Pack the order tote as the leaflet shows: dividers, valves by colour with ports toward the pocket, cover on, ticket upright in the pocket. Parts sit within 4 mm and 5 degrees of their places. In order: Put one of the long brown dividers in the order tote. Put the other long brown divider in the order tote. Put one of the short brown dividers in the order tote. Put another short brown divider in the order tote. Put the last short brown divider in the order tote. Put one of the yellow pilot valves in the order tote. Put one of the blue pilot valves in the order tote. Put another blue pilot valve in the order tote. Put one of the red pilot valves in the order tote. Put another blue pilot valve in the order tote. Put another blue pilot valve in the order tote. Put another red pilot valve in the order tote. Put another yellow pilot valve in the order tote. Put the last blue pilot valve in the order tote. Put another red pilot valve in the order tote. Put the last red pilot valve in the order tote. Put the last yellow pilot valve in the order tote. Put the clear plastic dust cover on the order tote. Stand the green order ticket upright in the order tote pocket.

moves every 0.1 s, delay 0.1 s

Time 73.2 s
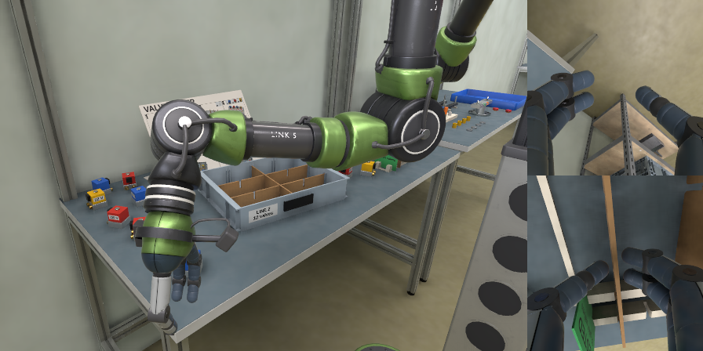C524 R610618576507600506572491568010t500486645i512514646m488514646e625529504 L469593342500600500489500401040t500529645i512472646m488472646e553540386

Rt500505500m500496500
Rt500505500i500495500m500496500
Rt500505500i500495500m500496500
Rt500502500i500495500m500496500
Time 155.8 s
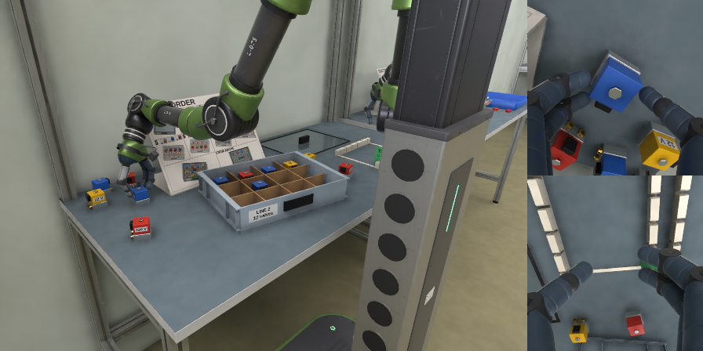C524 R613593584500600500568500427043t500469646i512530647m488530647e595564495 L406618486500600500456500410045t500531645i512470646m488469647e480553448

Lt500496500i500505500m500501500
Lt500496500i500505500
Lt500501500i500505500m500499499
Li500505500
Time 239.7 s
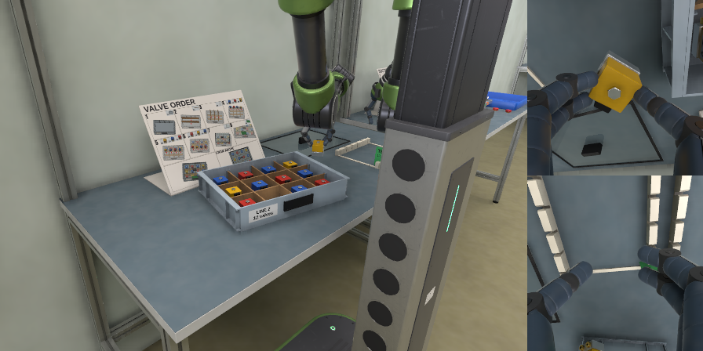C524 R613592583500600500568500427043t500469646i512530647m488530647e595564495 L552602553510596526407519467035t500526645i512476646m488471646e531551464

L522496512512450472500
L517496497508449471500
L513495486503449471500
L508495477497449471500
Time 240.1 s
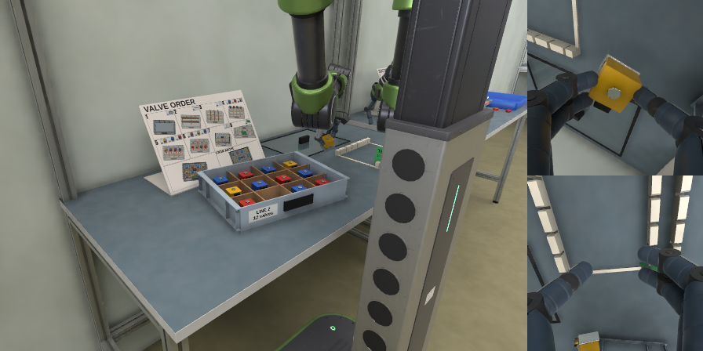C524 R613593584500600500568500427043t500469646i512530647m488530647e595564495 L560601557517586548451550428035t500526645i512476646m488471646e529553461

L505496471492449471500
L502496464487449473500
L497495457483450475500
L491493447479451477500
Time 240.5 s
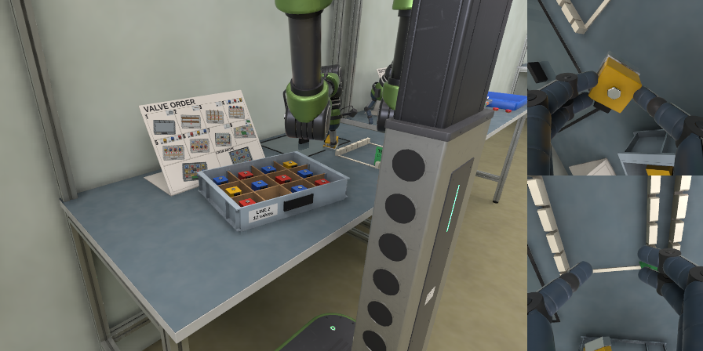C524 R613593584500600500568500427043t500469646i512530647m488530647e595564495 L561599548514586550519547414035t500526645i512476646m488471646e524558452

L484492439476452480500
L476492433476454484500
L470492431476457489500
L464494431478461493500
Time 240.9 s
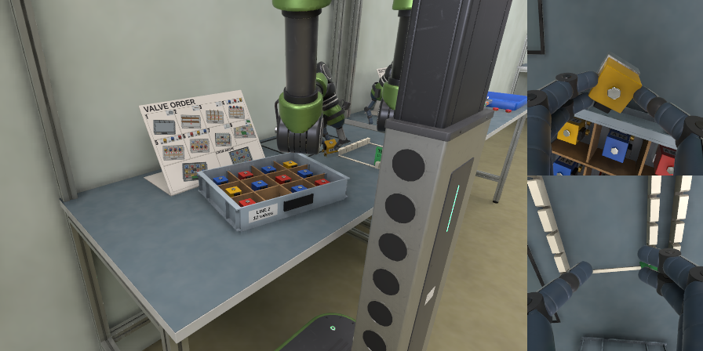C524 R613593584500600500568500427043t500469646i512530647m488530647e595564495 L555597527510594532572515432035t500526645i512476646m488471646e518562437

L461495433479463496500
L459496434481463499500
L457496436483460501500
L455496439486455501500
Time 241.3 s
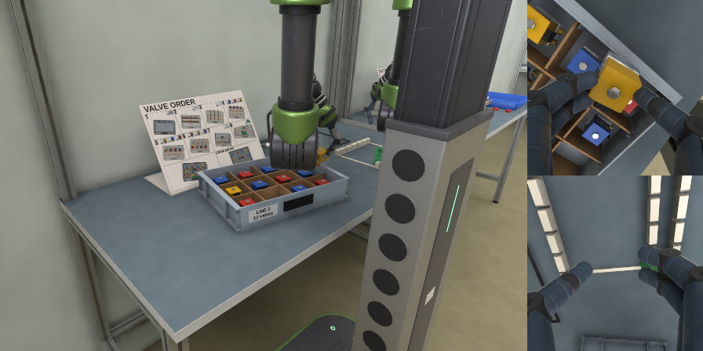C524 R613593584500600500568500427043t500469646i512530647m488530647e595564495 L541595504505599511595499469035t500526645i512476646m488471646e514564418

L454496443489449501500
L454495451493445501500
L455494458496443501500
L454496465499444501500
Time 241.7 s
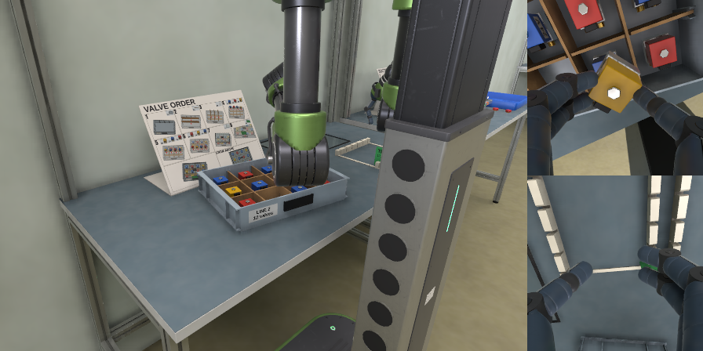C524 R613593584500600500568500427043t500469646i512530647m488530647e595564495 L525594485501600500596499528035t500526645i512476646m488471646e518560395

L455499469500448502500
L463506476500458502500
L473512483500468502500
L485512491500481502500
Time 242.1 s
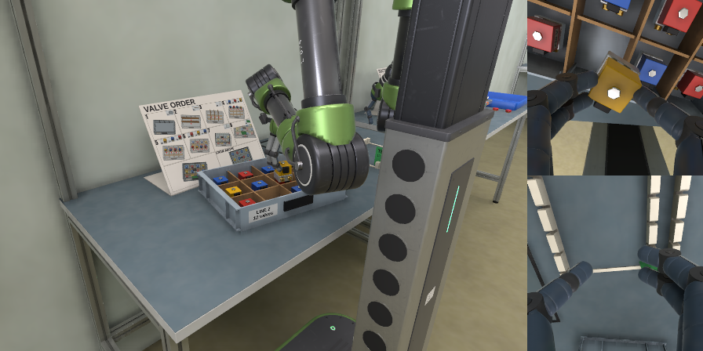C524 R613593584500600500568500427043t500469646i512530647m488530647e595564495 L511594476501600500565499576035t500526645i512476646m488471646e530554382

hold
hold
L499500499
hold
